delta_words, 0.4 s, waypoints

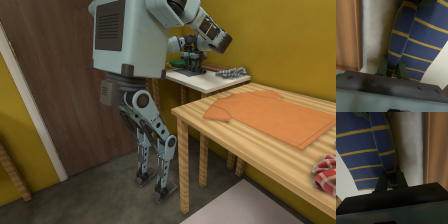R 206 310 1291, 0 100 1, 85 0 53, 23. L 144 310 1398, 0 100 0, -86 0 -52, 23. Base. Camera 1127, -3 44 90, 100 6 0

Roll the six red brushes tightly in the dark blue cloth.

R right 0 tipaway 0 close 1 L up 4 open 12 B500500500
